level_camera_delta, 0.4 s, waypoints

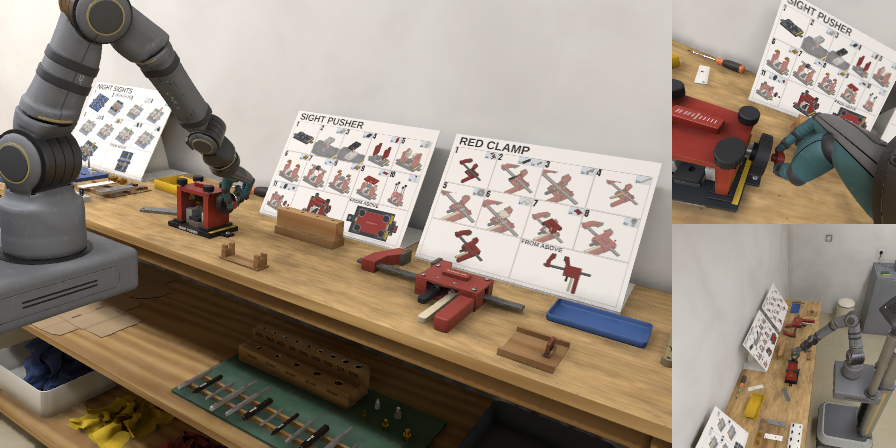R -208 340 1257, -23 93 28, 78 1 62, 3, tips 6 29 103, 15 51 105, 6 38 53. Base. Camera 422, 2 28 96, 100 -7 0

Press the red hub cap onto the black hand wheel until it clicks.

R493500504501515502497t508522491i502478490m500500501 B500500500
